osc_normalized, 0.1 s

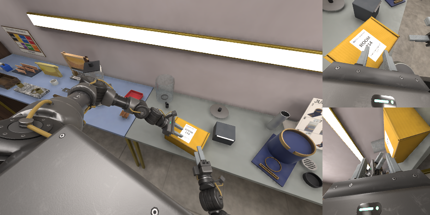R 454 32 149, 80 59 -6, -8 0 -100, 54. L 523 162 125, 33 -70 -63, -90 -43 0, 39. Base. Camera 119 41 821, 55 35 -76, 54 -84 0

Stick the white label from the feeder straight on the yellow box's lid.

[-0.030, -0.024, 0.055, 0.006, -0.003, -0.003, -0.59, -0.038, 0.127, 0.073, -0.017, -0.013, 0.106, -0.31, 0.000, 0.000, 0.000]
